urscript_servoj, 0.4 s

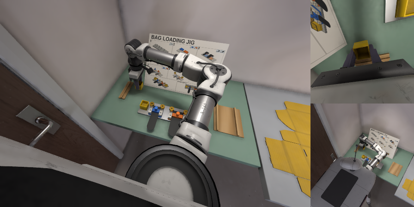R joints 20 95 -89 97 -85 90 -13, 701 255 874, -1 1 -100, -100 0 1, 39. Torso joints 586. Base. Camera 241 20 1368, 57 16 -81, 27 -96 0
servoj([0.3516, 1.6503, -1.5607, 1.7011, -1.4831, 1.5654, -0.2253])
rq_move(165)
set_torso([0.586])
set_base([0.000, 0.000, 0.0000])

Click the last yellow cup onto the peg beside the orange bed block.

servoj([0.4142, 1.7095, -1.4890, 1.7497, -1.4110, 1.6217, -0.2291])
rq_move(255)
set_base([0.000, 0.000, 0.0003])
